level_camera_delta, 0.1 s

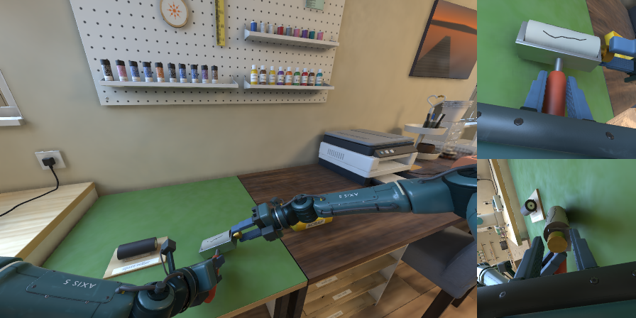R 2 389 371, -87 50 5, 50 85 14, 38. L -65 429 309, 36 53 77, 86 -50 -7, 27. Base. Camera 1235, 0 36 93, 100 0 0

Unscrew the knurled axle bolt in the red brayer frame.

R500500500500500500462 L500499500500500500473 B500500500
